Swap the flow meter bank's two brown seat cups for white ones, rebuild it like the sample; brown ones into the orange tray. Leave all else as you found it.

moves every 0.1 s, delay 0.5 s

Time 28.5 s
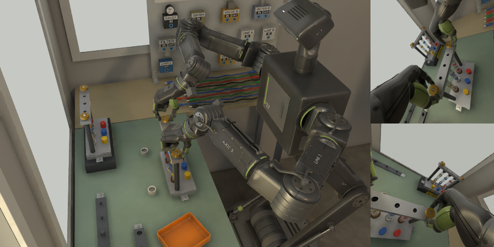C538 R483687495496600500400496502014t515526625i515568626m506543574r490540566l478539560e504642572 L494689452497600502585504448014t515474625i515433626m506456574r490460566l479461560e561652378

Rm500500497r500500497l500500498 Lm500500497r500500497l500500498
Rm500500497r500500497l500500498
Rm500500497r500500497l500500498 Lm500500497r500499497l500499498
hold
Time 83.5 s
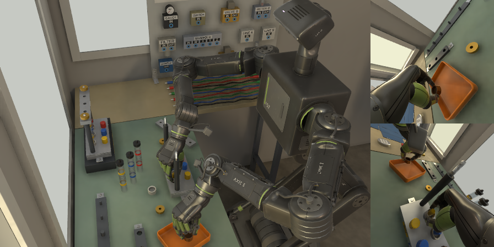C538 R491724461504599491440495420011t515528624i515565625m507545563r490543556l478542551e501677563 L503725403510594467592503538012t514473624i515436626m507455564r490457557l478459552e570662372

R500501501
R500501501
R501501501
hold
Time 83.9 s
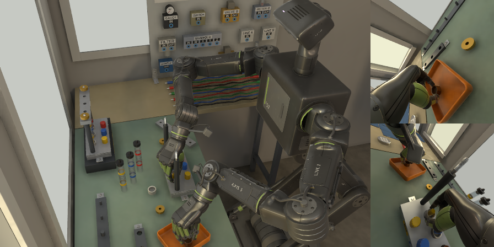C538 R491725462504600492440496420011t515528624i515565625m507545563r490543556l478542551e501678563 L502732403511594468592503539012t514473624i515436626m507455564r490457557l478459552e569665373

hold
R500500502
hold
hold
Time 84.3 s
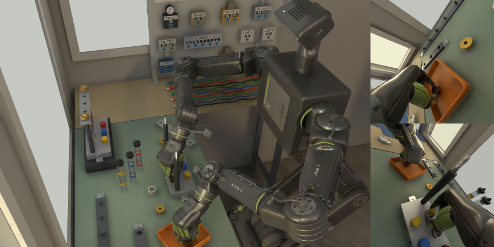C538 R491726462504600492440496420011t516528624i515565625m507545563r490543556l478542551e501678563 L503732403511594468592503539012t514473624i515436626m507455564r490457557l478459552e569665373

R500498502 Lt500496499i500505499
R500497501 L501499501500499499500t499500500i500501500
Lt500502500i500498500
R502498500 L500498501499500500500t500504500i500496500
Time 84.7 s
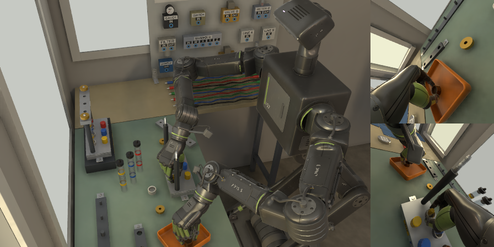C538 R491727461504600492440496420011t516528624i515565625m507545563r490543556l478542551e501678563 L503732403511594468592503539012t514473624i515436626m507455564r490457557l478459552e569665373

R502499500 L500492500t501508500i500490499m500500502r500501502l500501501
L501484501500501500500t501506500i500492499m500501505r500502503l500501504
R501500500 L502476503t501502500i500496500m500501507r500503504l500501503
R501500501e500500499 L504471506m499501507r500503504l501502503e502486499
